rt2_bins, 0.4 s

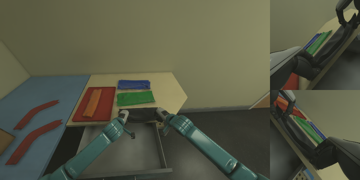R 510 -145 824, 25 8 -96, 92 30 26, 0, tips 16 41 123, 21 55 124, 4 56 125. L 494 57 823, 26 -4 -97, -96 13 -26, 2, tips 16 -40 123, 21 -56 126, 4 -58 124. Base. Head 0 41. Camera 146 0 1388, 75 0 -66, 0 -100 0

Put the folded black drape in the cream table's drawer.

0 127 128 131 128 128 128 255 128 128 128 128 128 128 128 128 128 128 128 131 128 128 128 255 128 128 128 128 128 128 128 128 128 128 128 128 128 128
